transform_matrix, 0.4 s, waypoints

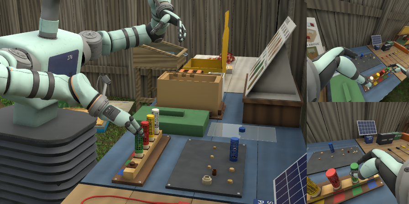R 514 -238 957, 36 58 -73, 85 -53 -1, 10, tips 14 24 105, 13 56 105, 5 38 54. L 481 86 1185, -9 -78 -62, -99 2 13, 81, tips 13 10 103, 18 -89 104, 3 -89 105. Base. Camera 926 -1178 1351, -35 89 -29, 93 36 0
right matrix: 0.391 0.848 0.356 0.514 0.620 -0.529 0.579 -0.238 0.680 -0.005 -0.733 0.957; gripper: 0.010; thumb: 0.014 0.024 0.105; index: 0.013 0.056 0.105; middle: 0.005 0.038 0.054
left matrix: 0.089 -0.992 -0.094 0.481 -0.631 0.017 -0.776 0.086 0.771 0.128 -0.624 1.185; gripper: 0.081; thumb: 0.013 0.010 0.103; index: 0.018 -0.089 0.104; middle: 0.003 -0.089 0.105
base: 0.000 0.000 0.000

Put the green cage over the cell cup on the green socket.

right gripper: 0.016; thumb: 0.014 0.019 0.105; index: 0.013 0.059 0.105; middle: 0.005 0.037 0.055
left matrix: 0.088 -0.992 -0.093 0.481 -0.631 0.017 -0.776 0.086 0.771 0.127 -0.624 1.185
